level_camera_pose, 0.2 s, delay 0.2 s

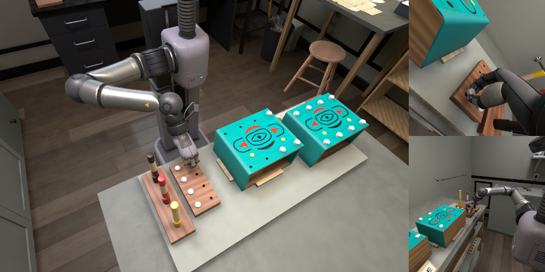R -19 637 376, -1 100 0, 49 1 -87, 11, tips 13 28 104, 20 52 105, 5 51 105, -8 34 53. Base. Camera 708, 4 80 60, 100 -4 0
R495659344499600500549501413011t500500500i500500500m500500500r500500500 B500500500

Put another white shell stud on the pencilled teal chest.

R500636346499600500550501413000t500507498i500495499m500495498r500500497
